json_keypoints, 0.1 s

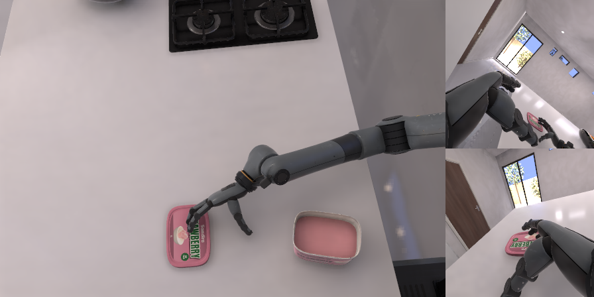R 734 -140 39, 17 80 -57, 98 -11 14, 96, tips 17 -30 113, 31 122 113, 6 123 114, -20 124 110. L 451 223 274, 47 -86 -19, -88 -47 -4, 96, tips 17 13 122, 29 -106 124, 6 -107 125, -18 -107 121. Camera 671 247 1166, 3 -49 -87, -100 6 -7
{"right": {"points": [713.9, -236.0, 107.2, 677.3, -133.1, 30.9, 791.5, -146.1, 46.8], "thumb": [16.8, -29.9, 112.7], "index": [30.9, 121.9, 113.1], "middle": [5.6, 123.3, 113.6], "ring": [-19.7, 123.6, 110.0]}, "left": {"points": [395.0, 326.1, 296.3, 400.3, 195.3, 271.7, 502.5, 250.0, 275.8], "thumb": [16.8, 12.6, 122.0], "index": [29.1, -105.9, 123.5], "middle": [5.6, -106.9, 124.6], "ring": [-18.0, -107.0, 121.0]}}

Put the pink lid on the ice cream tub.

{"right": {"points": [714.0, -236.0, 101.7, 677.4, -133.1, 25.3, 791.6, -146.2, 41.3], "thumb": [16.9, -30.2, 112.6], "index": [30.6, 122.1, 113.0], "middle": [5.6, 122.7, 114.3], "ring": [-19.3, 123.5, 109.9]}, "left": {"points": [395.0, 326.1, 296.3, 400.2, 195.2, 271.8, 502.4, 249.9, 275.8]}}
